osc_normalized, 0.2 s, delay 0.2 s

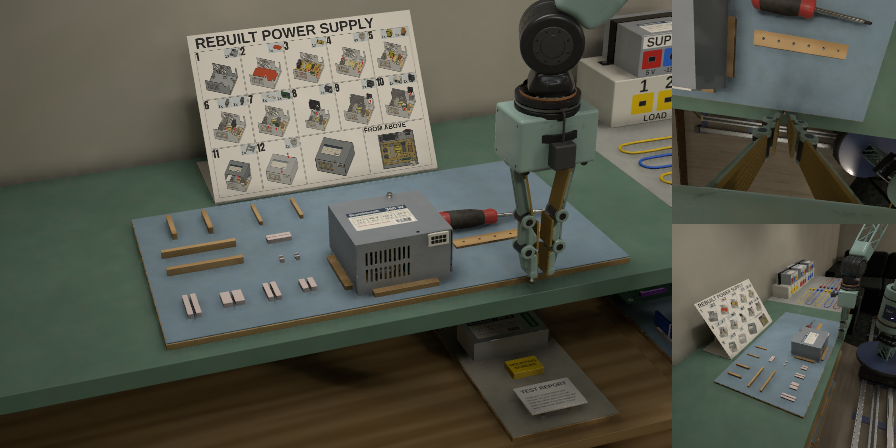R 817 59 50, 0 0 -100, -87 -49 0, 14. Base. Camera 802 1435 816, 20 -86 -46, -98 -21 -3

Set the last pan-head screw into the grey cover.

[0.001, 0.000, -0.061, 0.000, 0.000, 0.000, 0.84, 0.000, 0.000, 0.000]
